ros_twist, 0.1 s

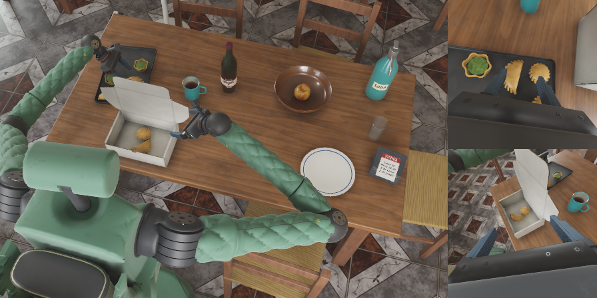R 585 -75 307, 25 75 -61, 95 -31 0, 110. L 898 315 90, 2 -63 -78, -100 -5 1, 62. Base. Camera -309 -484 1809, 48 13 -87, 27 -96 0

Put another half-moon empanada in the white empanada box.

right_twist: {linear: {x: 0.006, y: -0.009, z: -0.004}, angular: {x: 0.00, y: 0.00, z: 0.00}}
right_gripper: {position: 0.110}
left_twist: {linear: {x: 0.033, y: -0.023, z: -0.007}, angular: {x: -0.03, y: 0.01, z: -0.01}}
left_gripper: {position: 0.062}
cmd_vel: {linear: {x: 0.000, y: 0.000}, angular: {z: 0.00}}
